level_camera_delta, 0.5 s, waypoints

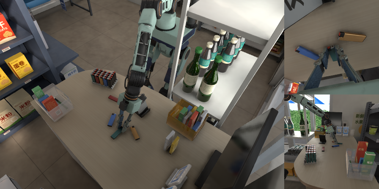R -99 842 480, -27 91 -32, 76 0 -65, 22. Base. Camera 866, 0 77 63, 100 0 0

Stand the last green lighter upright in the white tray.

R500398535469545461491 B500500500
